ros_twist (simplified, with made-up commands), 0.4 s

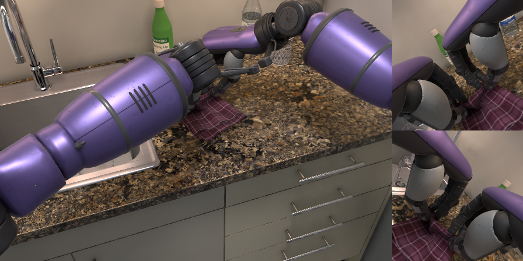R 1003 -8 43, 13 19 -97, 72 66 22, 0, tips 27 72 215, 41 97 219, 11 97 218, -18 75 98, -39 73 89. L 959 82 42, 23 -1 -97, -96 -15 -22, 0, tips 27 -70 215, 41 -96 219, 10 -96 217, -17 -75 98, -38 -74 89. Camera 113 202 713, 73 -13 -67, -21 -98 -4

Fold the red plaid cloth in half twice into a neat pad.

right_twist: {linear: {x: 0.000, y: -0.001, z: -0.001}, angular: {x: 0.00, y: 0.00, z: 0.00}}
right_gripper: {position: 0.000}
right_thumb: {thumb_x: 0.000, thumb_y: 0.000, thumb_z: 0.000}
right_index: {index_x: 0.000, index_y: 0.000, index_z: 0.000}
right_middle: {middle_x: 0.000, middle_y: 0.000, middle_z: 0.000}
right_ring: {ring_x: 0.000, ring_y: 0.000, ring_z: 0.000}
right_little: {little_x: 0.000, little_y: 0.000, little_z: 0.000}
left_twist: {linear: {x: 0.000, y: 0.001, z: -0.001}, angular: {x: 0.00, y: 0.00, z: 0.00}}
left_gripper: {position: 0.000}
left_thumb: {thumb_x: 0.000, thumb_y: 0.000, thumb_z: 0.000}
left_index: {index_x: 0.000, index_y: 0.000, index_z: 0.000}
left_middle: {middle_x: 0.000, middle_y: 0.000, middle_z: 0.000}
left_ring: {ring_x: 0.000, ring_y: 0.000, ring_z: 0.000}
left_little: {little_x: 0.000, little_y: 0.000, little_z: 0.000}
